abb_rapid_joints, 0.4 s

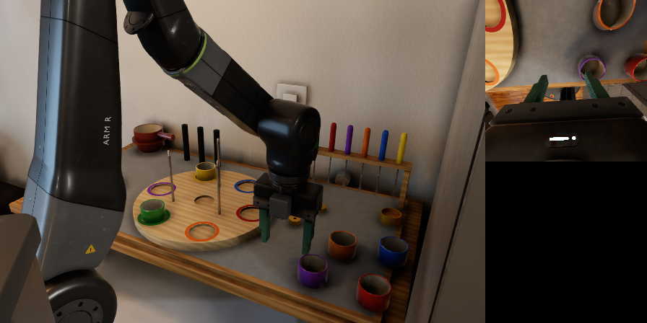R joints 58 24 106 1 49 -19, 208 -356 82, 3 -1 -100, -65 -76 -1, 69. Torso joints 462. Base. Camera -337 -146 511, 88 -21 -42, -23 -97 -1
MoveAbsJ [58.2,24.1,105.7,1.3,48.7,-18.7], vmax, fine, tool0;
g_MoveTo 68.5;
Set_torso [462.1];
Set_base [0.0,0.0,0.0];

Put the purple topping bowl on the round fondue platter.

MoveAbsJ [65.1,27.9,101.3,-0.1,50.6,-24.7], vmax, fine, tool0;
Set_base [0.1,0.1,0.0];
